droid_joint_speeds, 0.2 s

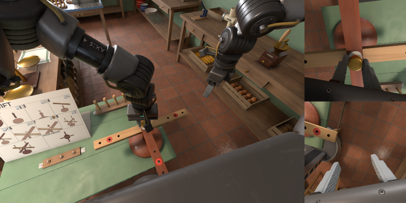R joints 131 54 -125 132 -74 16 125, 399 -357 312, 0 0 -100, 61 -79 0, 65. L joints 116 -17 -121 109 -46 12 -160, 374 -57 208, 0 0 -100, 23 97 0, 28. Torso joints 816. Base. Camera 121 -21 704, 58 -17 -80, -28 -96 0

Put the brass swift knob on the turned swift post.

[0.00, -0.01, 0.00, 0.00, 0.00, 0.00, 0.01, 0.40, 0.00, 0.01, 0.00, 0.01, 0.00, -0.01, 0.00, 0.65, 0.000, 0.000, 0.000, 0.00]
